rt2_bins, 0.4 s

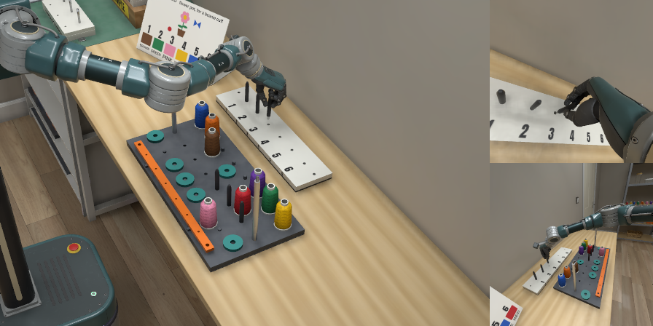R 711 -196 907, 0 0 -100, 97 -23 0, 5, tips 16 36 124, 24 56 126, 6 56 126, -10 41 61, -21 40 55. Base. Camera -128 -1621 2140, 35 66 -67, 89 -45 2

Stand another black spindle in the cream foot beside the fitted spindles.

0 130 126 114 128 128 128 255 127 128 128 128 127 128 128 128 128 128 128 128 128 128 128 128 128 128
